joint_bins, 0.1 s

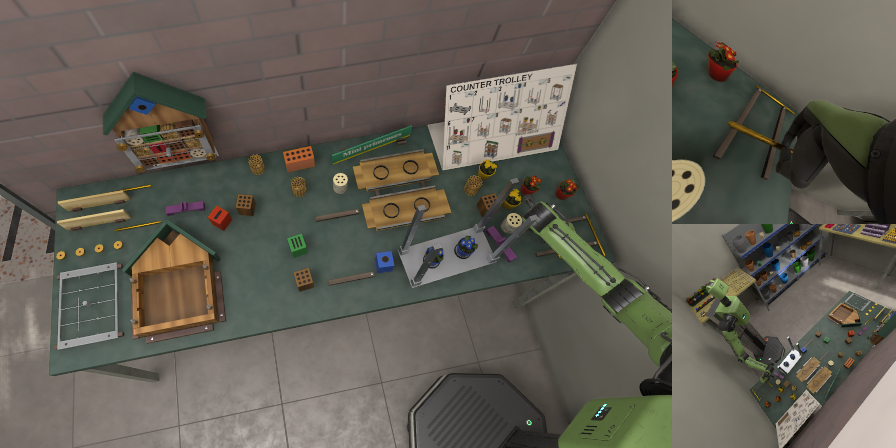R joints 10 32 75 -111 114, 349 -489 75, -11 4 -99, -63 -77 4, 0, tips 17 38 105, 19 53 107, 6 44 66, -10 36 62. Torso joints 802. Base. Camera 452 314 1381, 28 -26 -92, -69 -72 -1

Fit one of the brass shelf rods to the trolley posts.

130 131 124 129 118 0 128 128 128 128 128 128 128 128 128 128 128 128 128 128 128 128
